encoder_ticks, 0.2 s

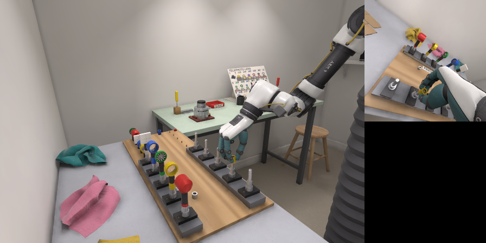R joints 1 29 109 7 -78 38, 442 -409 117, 0 0 -100, 87 -50 0, 9, tips 15 32 124, 24 55 126, 6 57 125, -10 43 56, -22 42 51. Torso joints 442. Base. Camera 979 -102 459, -67 -66 -34, -69 72 -4
2061,2378,3283,2131,1161,2478,9,15,32,124,24,55,126,6,57,125,-10,43,56,-22,42,51,442,0,0,2048

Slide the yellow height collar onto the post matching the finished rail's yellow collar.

2061,2371,3274,2126,1171,2476,0,17,46,120,22,47,123,6,49,122,-10,43,56,-21,41,52,442,0,0,2048
